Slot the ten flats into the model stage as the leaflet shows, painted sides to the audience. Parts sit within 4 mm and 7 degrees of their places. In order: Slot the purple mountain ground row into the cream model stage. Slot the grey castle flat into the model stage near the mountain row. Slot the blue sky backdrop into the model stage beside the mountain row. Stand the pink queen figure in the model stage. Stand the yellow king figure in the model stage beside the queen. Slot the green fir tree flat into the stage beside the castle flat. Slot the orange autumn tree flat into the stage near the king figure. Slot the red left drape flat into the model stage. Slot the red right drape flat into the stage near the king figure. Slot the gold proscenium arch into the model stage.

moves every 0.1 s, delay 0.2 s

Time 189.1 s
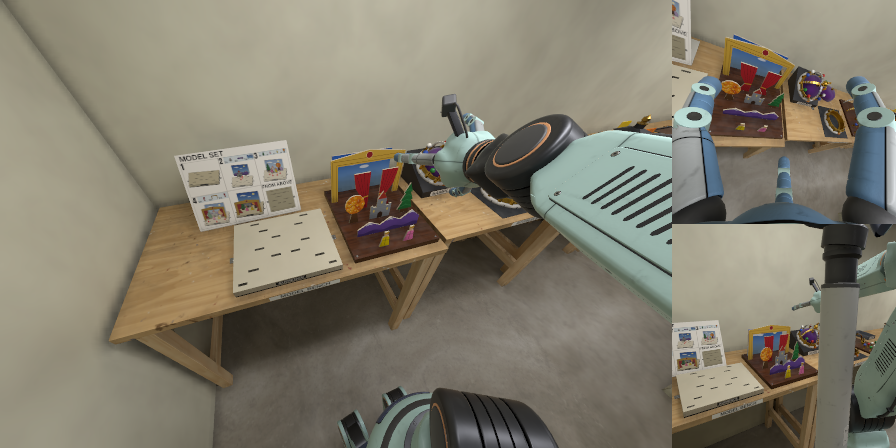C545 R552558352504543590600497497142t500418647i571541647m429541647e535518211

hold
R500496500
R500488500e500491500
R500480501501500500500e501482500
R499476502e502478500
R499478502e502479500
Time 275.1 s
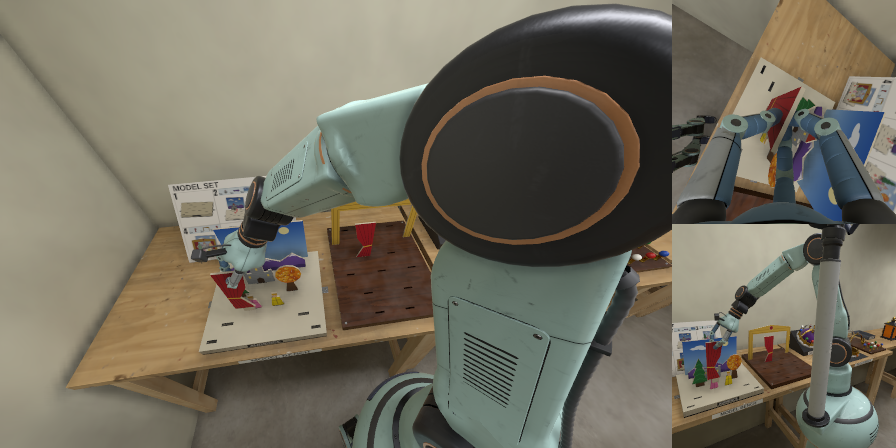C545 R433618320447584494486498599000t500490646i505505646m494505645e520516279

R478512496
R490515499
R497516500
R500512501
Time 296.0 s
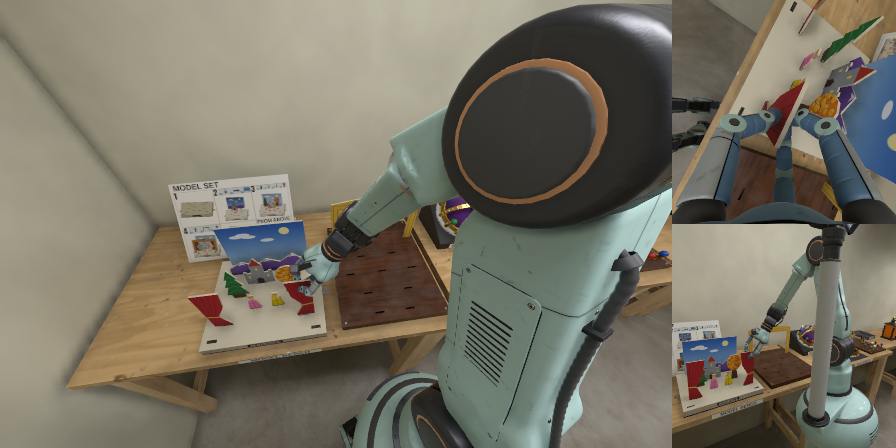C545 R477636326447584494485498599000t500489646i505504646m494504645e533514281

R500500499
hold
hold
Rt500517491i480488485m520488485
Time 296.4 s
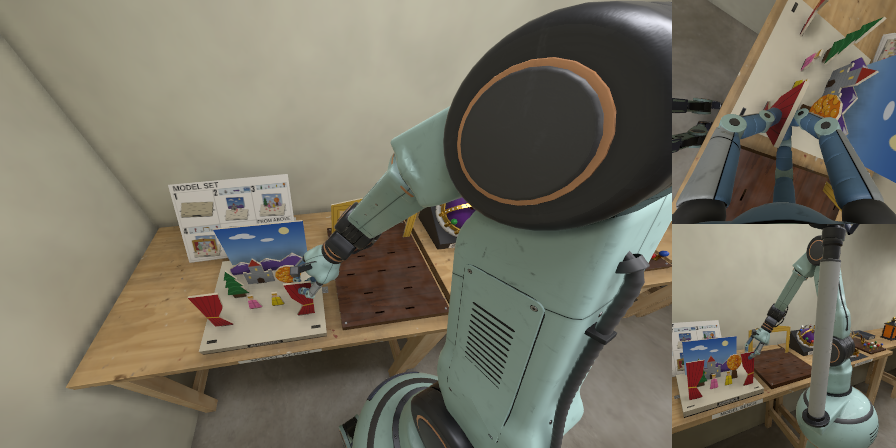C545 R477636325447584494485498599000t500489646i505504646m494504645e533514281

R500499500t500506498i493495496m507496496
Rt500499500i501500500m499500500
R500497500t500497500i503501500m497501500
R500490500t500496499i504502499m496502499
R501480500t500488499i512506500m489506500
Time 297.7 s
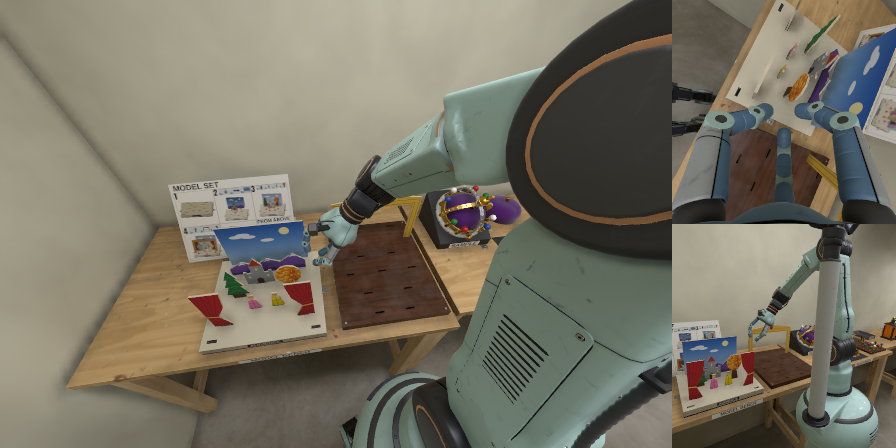C545 R491616341446584493485498599029t500477646i519512647m481511646e539512276

R534491542
R534492542
R534492542
R533493542
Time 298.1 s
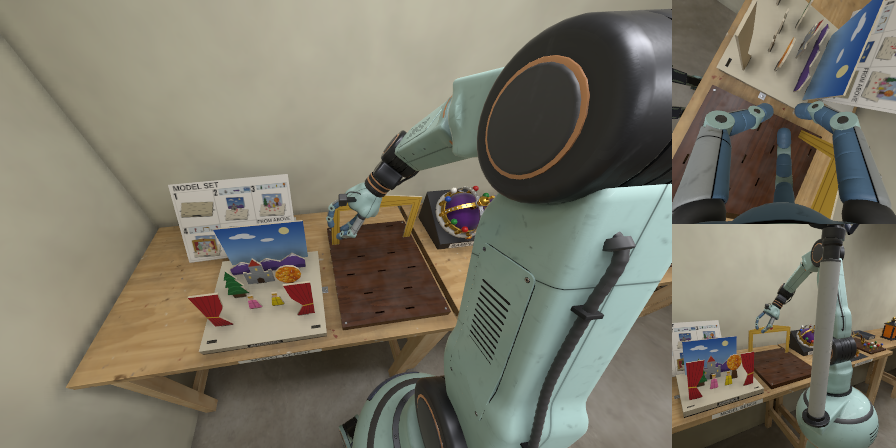C545 R506612360446584493485499599029t500477646i519512647m481511646e542516288

R533494542
R534495542
R534496543
R532497542
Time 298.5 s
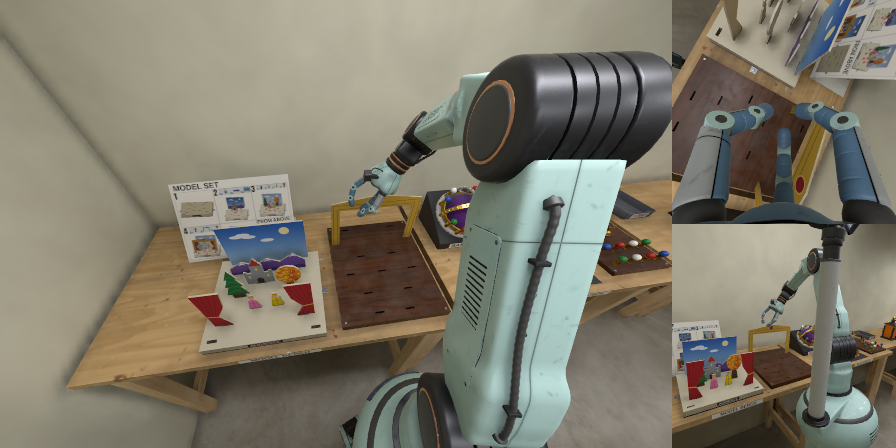C545 R521609378446584493485499599029t500477646i519512647m481511646e547523303

R532497541
R530498539
R524501532
R516505521
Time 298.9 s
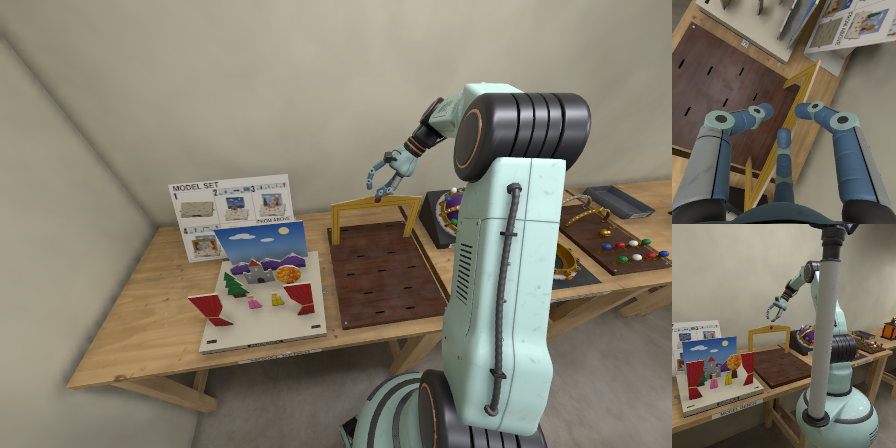C545 R535607397446584493485499599029t500477646i519512647m481511646e554535318

R508510510
R502515503
R500512501
R499505501
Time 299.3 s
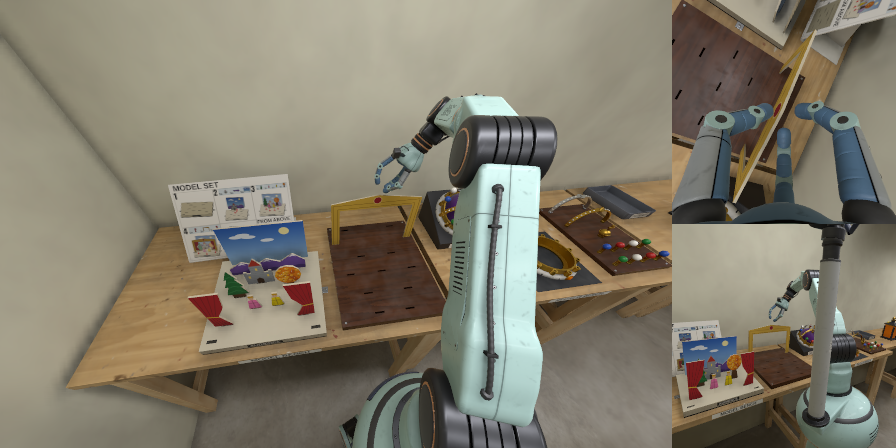C545 R540612403446584493485499599029t500477646i519512647m481511646e556541323

R499502500
hold
hold
hold
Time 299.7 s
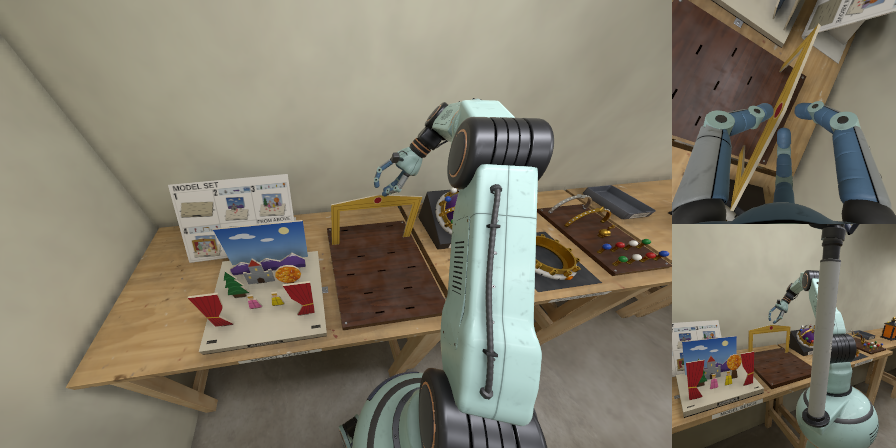C545 R540613403446584493485499599029t500477646i519512647m481511646e556541324

hold
R500500502
R500500504
hold
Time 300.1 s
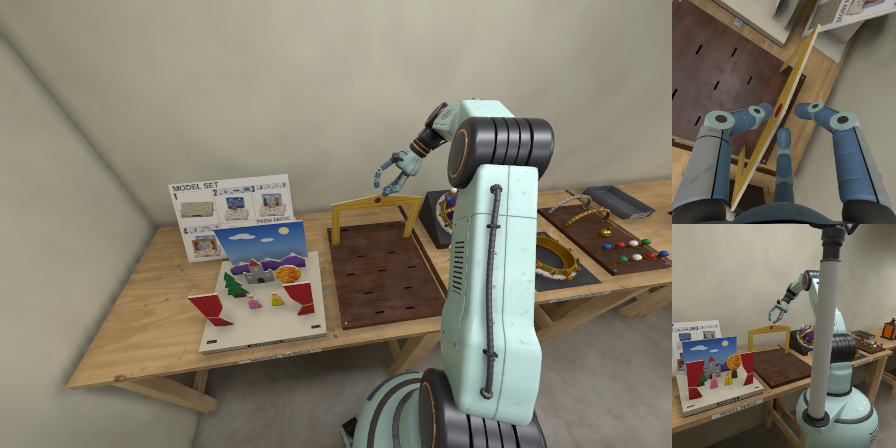C545 R540613403446584493486498599029t500477646i519512647m481511646e556542324

R500500500501500500500
hold
R500500500
R500502501t500504501i495497500m504498500
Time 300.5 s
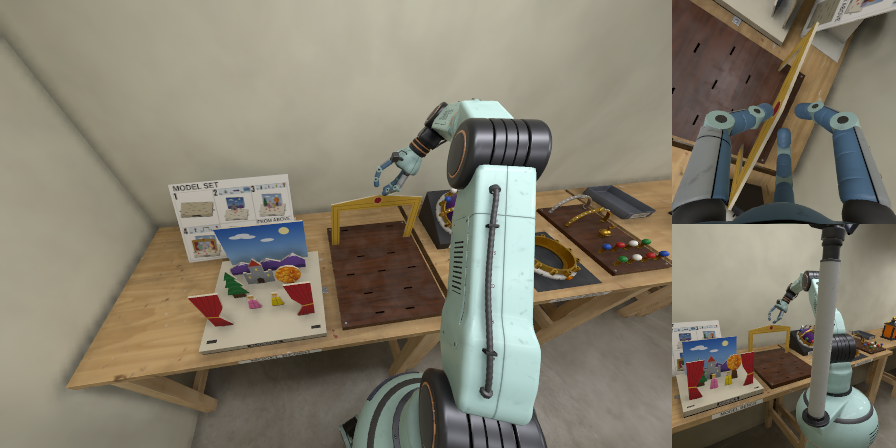C545 R540613404446584494485498599029t500477646i519512647m481511646e556542324

R500509500
R500517500t500505500i495497500m504497500
R500521500t500506500i495497500m504497500
R500520500t500506500i495497500m504497500
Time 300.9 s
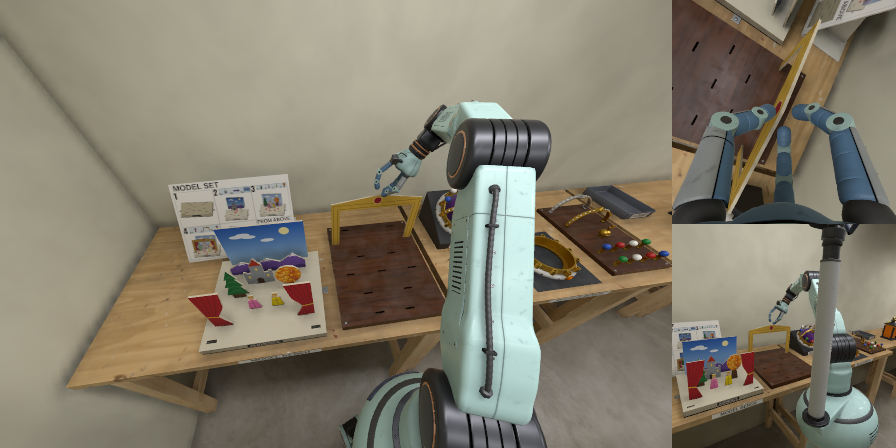C545 R540617404446584494486498599020t500482647i515509647m484509647e556543325

R500515500t500505500i495497500m504498500
R500510500t500506500i495497500m505498500
R500506500t500502500i495496499m505498500
R500503500t500500499i494496499m505497500
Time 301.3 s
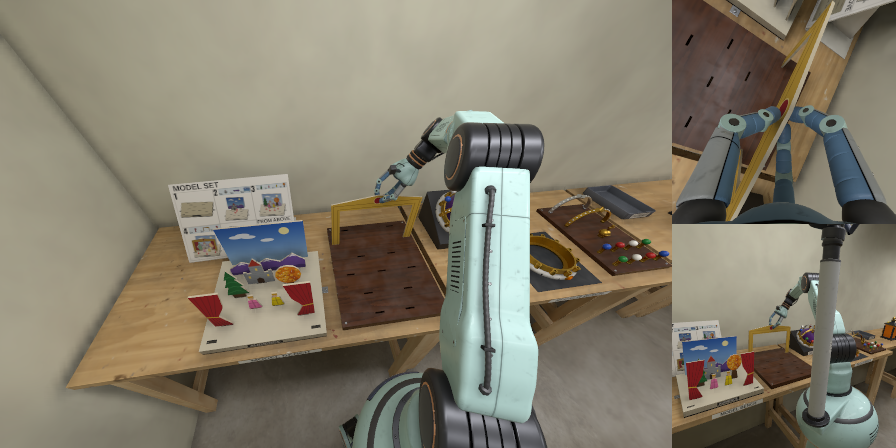C545 R540624404446584494485498599009t500488647i510507648m489507647e557544326

R500502500t500506497i493495496m505496497
Rt500517492i484489489m514491490
Rt500524486i476485480m522486481
Rt500525484i475483477m524484479
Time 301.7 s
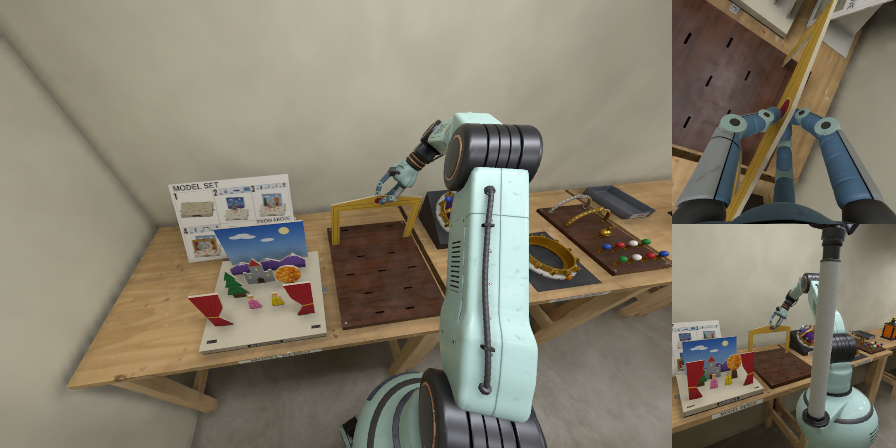C545 R540625404446584494485498599002t500489647i506505647m493505646e557545326

Rt500523485i476482478
hold
Rm522483480
hold
R500498500
R500489500i477481479
R500478500
R497465497
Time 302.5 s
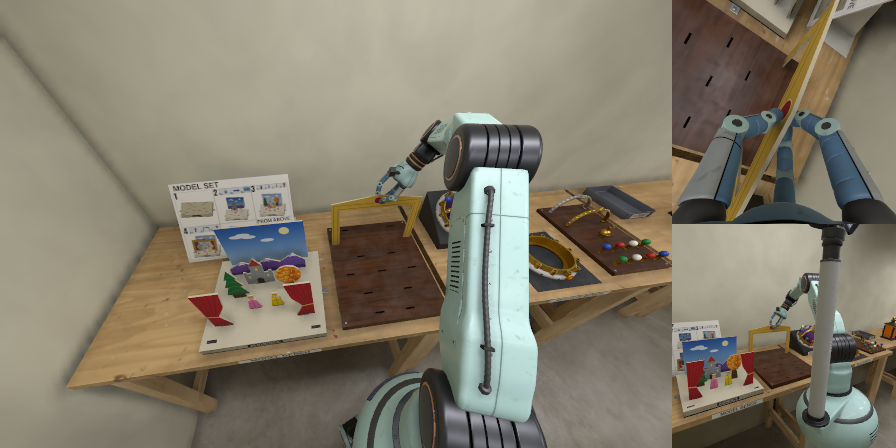C545 R540624403446584494485498599000t500491646i505505646m494505645e557544326

R493457492
R483461481
R474468472
R469472466i478480479m521483481
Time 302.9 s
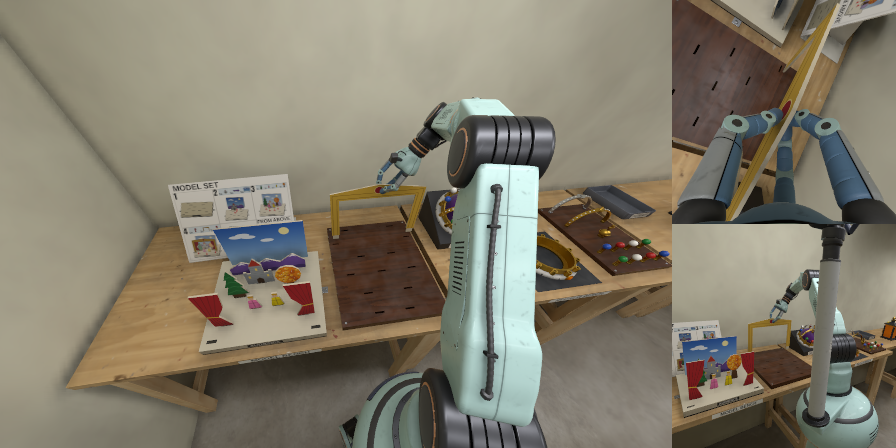C545 R537609401446584494486497599000t500490646i505505646m494505645e554536319

R468474464
R467475463
R466476463
R467476463
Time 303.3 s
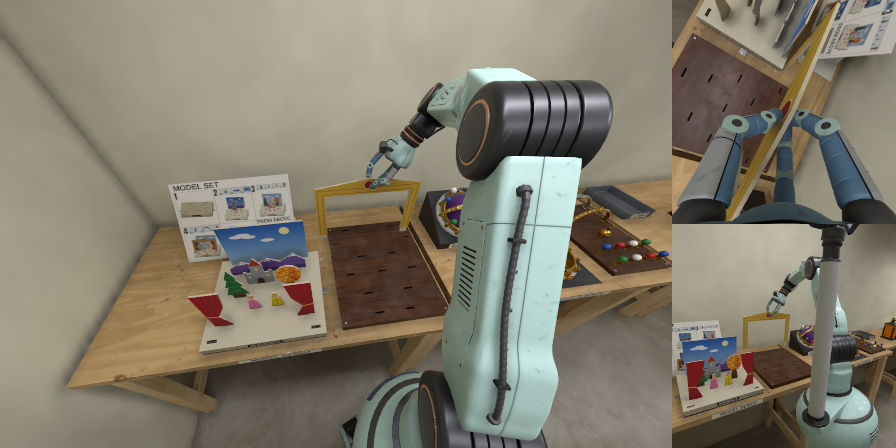C545 R523596386446584495486497599000t500490646i505505646m494505645e547523303

R467476463
R467478463
R466479463
R465480463i479480479m520482481
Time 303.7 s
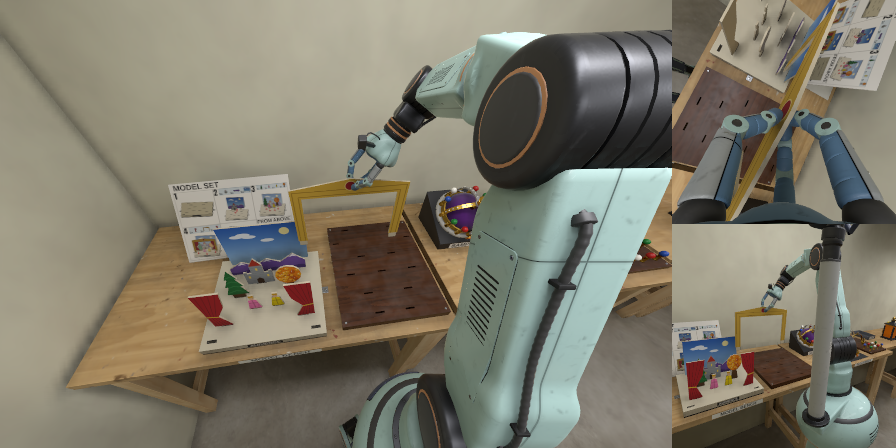C545 R508586370447584495486497599000t500490646i505505646m494505645e542515285

R464481463499499501500
R464483462
R464484462
R464485462499500500500t500524485i480480480m520482482
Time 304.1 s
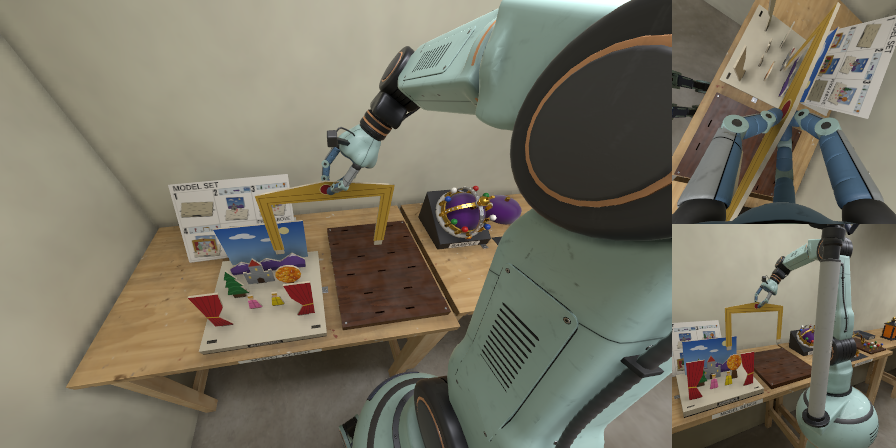C545 R493577353446584494485497599000t500490646i505505646m494505645e541511270

R463486462
R462487461
R462489461
R462492461
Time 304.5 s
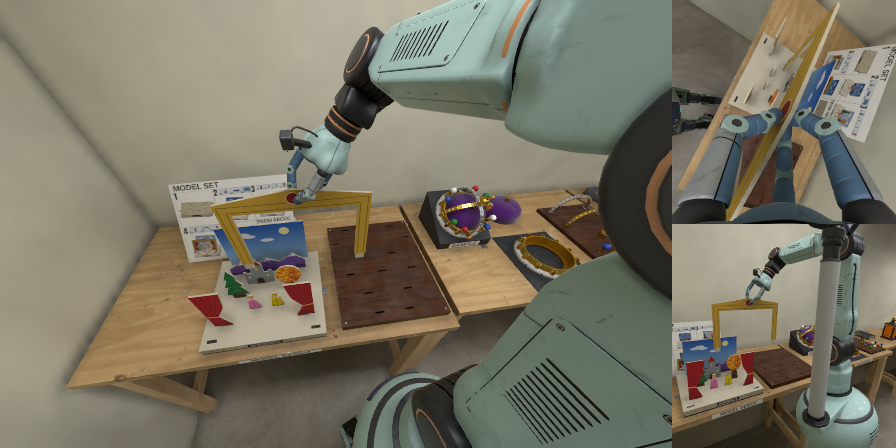C545 R476571336447584494486498599000t500490646i505505646m494504645e543510258

R462497461
R465508465499500501500
R469521470m519482482
R477536478i481479481
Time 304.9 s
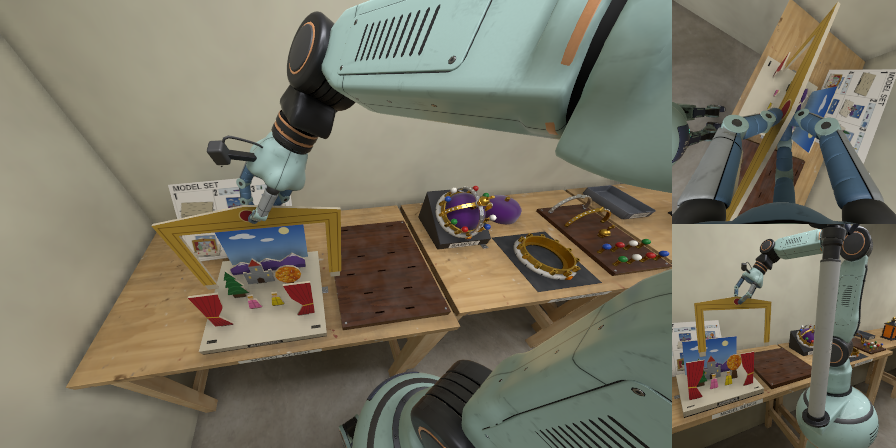C545 R460569319447584494486498599000t500490646i505505646m494504645e547510255

R485548486
R493554494
R498555499
R500554501
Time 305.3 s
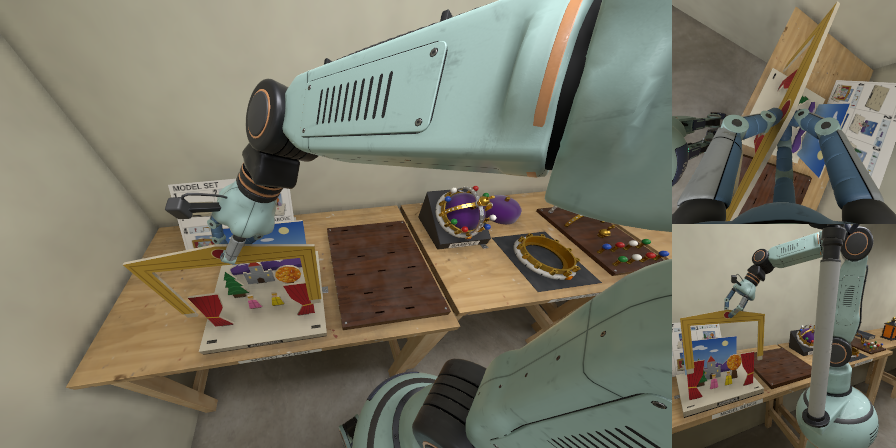C545 R451586310446584494485498599000t500490646i505505646m494504645e545510258

R500552501
R500539501
R500525500
R501513500t500525484i482479482m518482483
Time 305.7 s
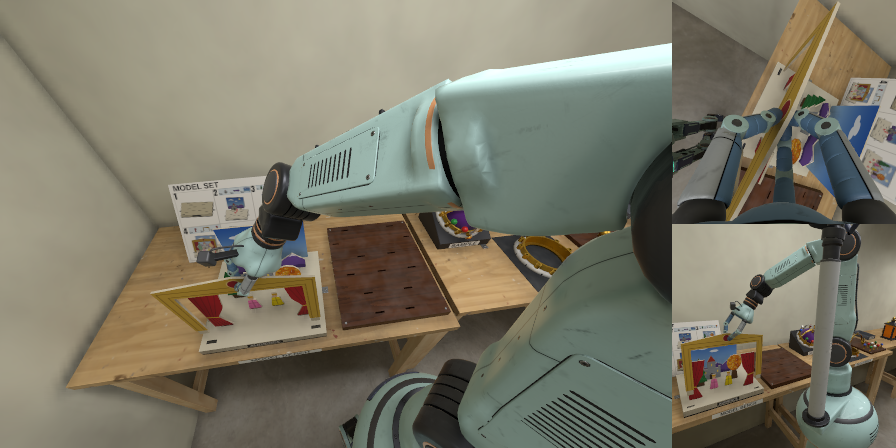C545 R451609310446584493485499599000t500490646i505505646m494504645e538510265

R501507500
R500503500
hold
hold
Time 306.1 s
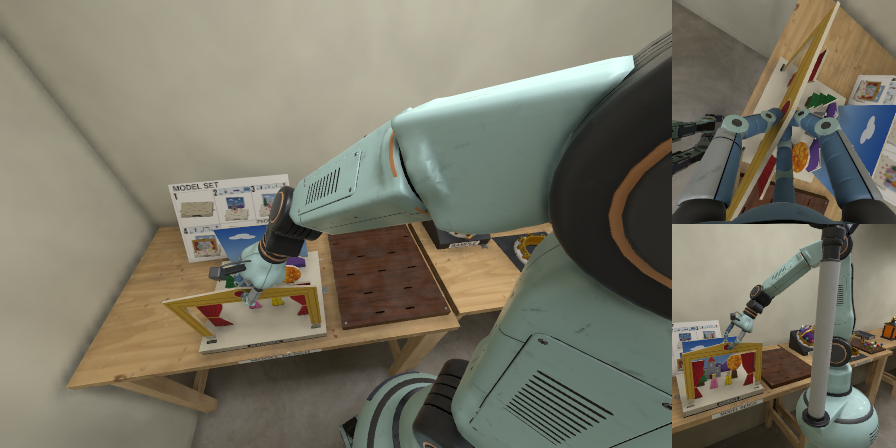C545 R451615310446584493485498599000t500490646i505505646m494504645e536511266

R500500500
hold
hold
Ri483478482m517482483
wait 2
R500501499500499500500
R501501499500498501500
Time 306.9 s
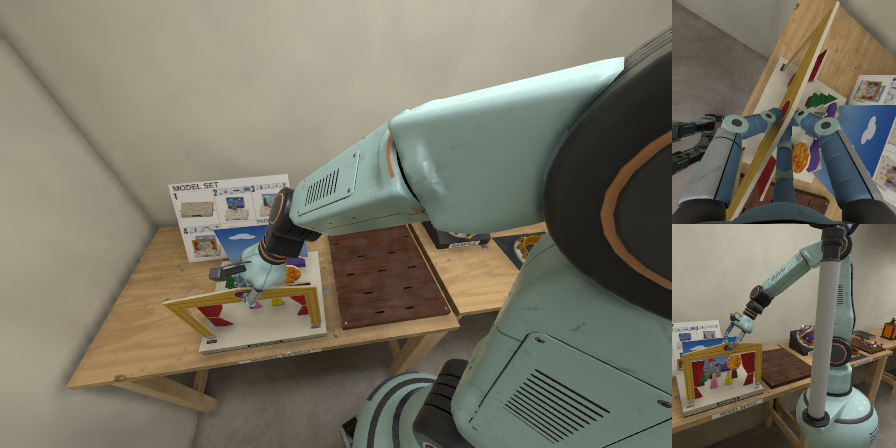C545 R451615310446584493485498599000t500490646i505504646m494504645e536511266

R501501500499498501500t500525483i484478482m516482484
R500501500
hold
hold
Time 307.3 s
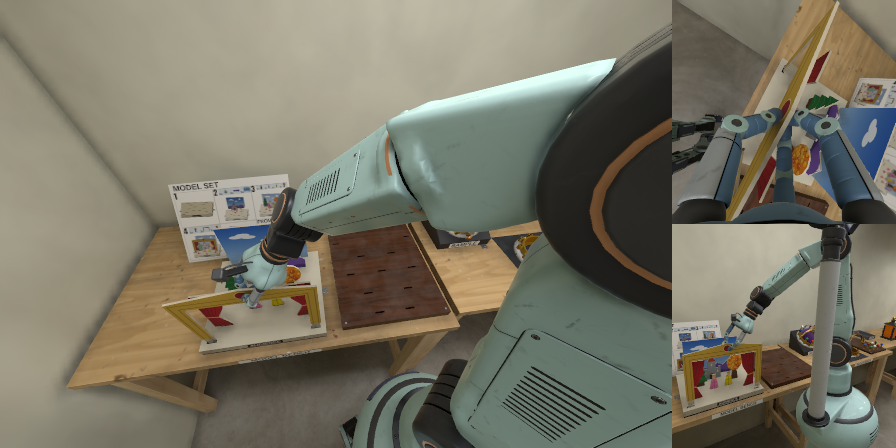C545 R451616310446584491483499599000t500490646i505504646m494504645e536511267

R501500500500499500500
Ri485478483m516482485
hold
hold
